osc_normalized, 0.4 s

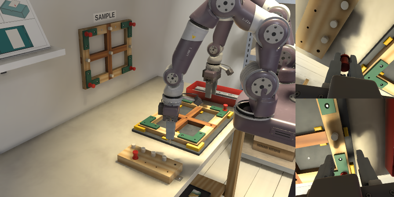R 347 -150 86, 0 0 -100, 0 -100 0, 46. L 305 307 95, 0 1 -100, 39 -92 -1, 18. Base. Camera -147 1135 647, 51 -76 -40, -83 -56 2

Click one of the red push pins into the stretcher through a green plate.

[0.000, 0.000, 0.000, 0.000, 0.000, 0.000, 0.02, -0.161, -0.452, -0.027, 0.006, 0.006, 0.450, 1.00, 0.000, 0.000, 0.000]
